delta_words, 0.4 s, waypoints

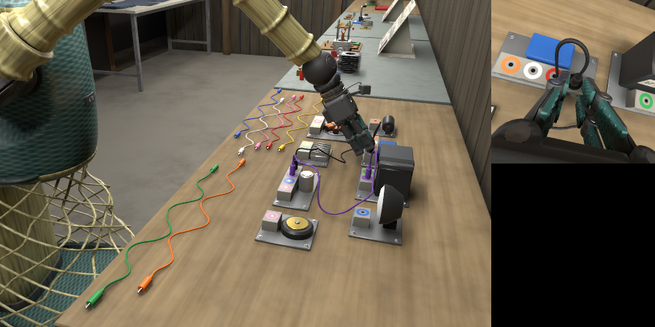R 310 453 1041, 54 83 -18, -32 0 -95, 21. Base. Camera 501, 0 44 90, 100 0 0

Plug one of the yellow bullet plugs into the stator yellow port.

R left 7 up 16 away 3 tipaway 0 close 1
